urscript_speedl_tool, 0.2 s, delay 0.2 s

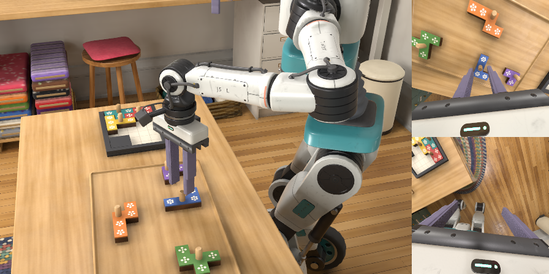R 50 477 1538, 0 100 0, 32 0 95, 128. L -55 695 926, 0 100 0, -67 0 74, 40. Base. Camera 767, 0 53 85, 100 0 0

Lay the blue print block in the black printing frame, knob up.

speedl(in_tool([0.000, 0.000, 0.000, 0.00, 0.00, 0.00]), a=5) # right
rq_move(0) # right
speedl(in_tool([-0.004, 0.002, 0.051, 0.00, 0.00, 0.00]), a=5) # left
rq_move(176) # left
set_base([0.000, 0.000, 0.00])
